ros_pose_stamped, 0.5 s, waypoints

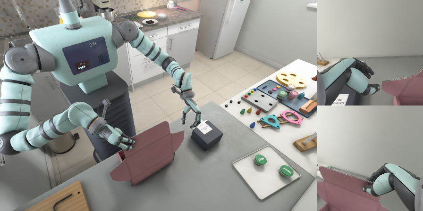R 499 -72 274, 35 57 -74, 94 -20 29, 0, tips 13 31 105, 18 42 105, 3 45 105. L 547 187 211, 20 -62 -76, -96 -28 -2, 26, tips 13 -20 104, 18 -59 105, 4 -59 105. Base. Camera 797 -199 775, -53 46 -71, 65 76 0
right_pose: {position: {x: 0.4989, y: -0.0716, z: 0.2744}, orientation: {x: -0.694, y: -0.622, z: -0.346, w: 0.104}}
right_gripper: {position: 0.0000}
right_thumb: {thumb_x: 0.0128, thumb_y: 0.0306, thumb_z: 0.1046}
right_index: {index_x: 0.0176, index_y: 0.0417, index_z: 0.1053}
right_middle: {middle_x: 0.0033, middle_y: 0.0447, middle_z: 0.1048}
left_pose: {position: {x: 0.5468, y: 0.1868, z: 0.2107}, orientation: {x: 0.750, y: -0.564, z: 0.283, w: 0.199}}
left_gripper: {position: 0.0261}
left_thumb: {thumb_x: 0.0129, thumb_y: -0.0199, thumb_z: 0.1043}
left_index: {index_x: 0.0179, index_y: -0.0587, index_z: 0.1051}
left_middle: {middle_x: 0.0038, middle_y: -0.0585, middle_z: 0.1050}
base: {forward: 0.0000, left: 0.0000, turn_left: 0.000}

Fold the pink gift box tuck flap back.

right_pose: {position: {x: 0.4908, y: -0.0701, z: 0.2704}, orientation: {x: -0.647, y: -0.637, z: -0.419, w: 0.010}}
right_thumb: {thumb_x: 0.0137, thumb_y: 0.0442, thumb_z: 0.0998}
right_index: {index_x: 0.0173, index_y: 0.0347, index_z: 0.1027}
right_middle: {middle_x: 0.0032, middle_y: 0.0418, middle_z: 0.1037}
left_pose: {position: {x: 0.5468, y: 0.1868, z: 0.2108}, orientation: {x: 0.750, y: -0.564, z: 0.283, w: 0.199}}
left_gripper: {position: 0.0262}
left_thumb: {thumb_x: 0.0130, thumb_y: -0.0203, thumb_z: 0.1044}
left_index: {index_x: 0.0179, index_y: -0.0585, index_z: 0.1052}
left_middle: {middle_x: 0.0037, middle_y: -0.0587, middle_z: 0.1051}
